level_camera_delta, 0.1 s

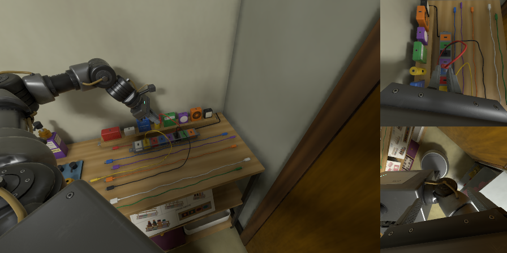R 269 82 -161, -14 99 -6, 91 10 -40, 110. L -148 476 577, 50 85 19, 15 14 -98, 16. Base. Head 34 42. Camera 629, 0 67 74, 100 0 0

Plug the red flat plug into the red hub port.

R500500500 L467539486485481499484 B500500500
